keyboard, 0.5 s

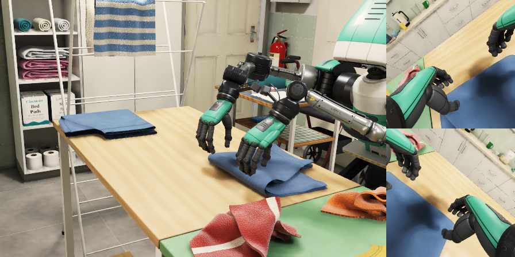R 91 418 1206, 13 99 -4, -77 8 -63, 47, tips 15 16 124, 21 78 125, 4 78 125, -13 79 121, -27 81 110. L 175 417 1058, 2 99 13, 88 -8 47, 48, tips 15 -15 124, 21 -78 125, 4 -78 125, -13 -79 122, -28 -81 109. Base. Camera 478, 1 29 96, 100 -3 0

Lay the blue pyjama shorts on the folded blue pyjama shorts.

R> d2 f27 s3 L> d1 f27 s3
